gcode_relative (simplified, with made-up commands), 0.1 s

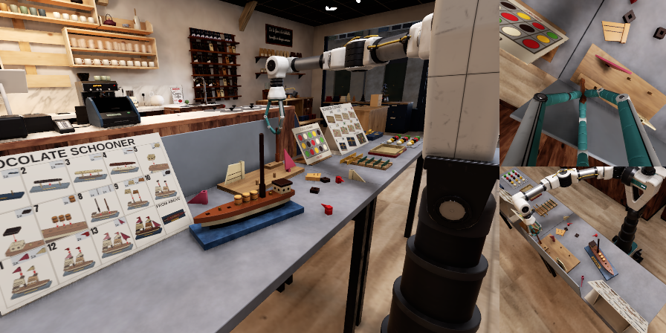R 709 -412 184, 0 0 -100, -4 100 0, 6, tips 0 -9 199, 9 5 200, -9 5 199. Base. Camera -13 535 386, 66 -69 -30, -73 -68 -3

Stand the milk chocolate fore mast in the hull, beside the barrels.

G91 G1 X0.1 Y-0.1 Z5.6 A0.0 B0.0 C0.0 S0.0
